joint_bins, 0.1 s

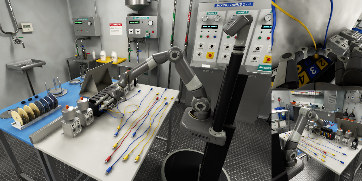R joints 0 28 14 97 34 40 -112, 699 264 49, 33 57 -75, 5 79 62, 0, tips 0 -15 158, 30 106 170, 0 9 161, -30 107 170. Torso joints 599. Base. Camera 49 1048 668, 41 -81 -42, -90 -45 -2

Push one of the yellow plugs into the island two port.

128 128 128 127 128 128 128 1 128 128 128 128 128 128 128 128 128 128 128 128 128 128 128 128
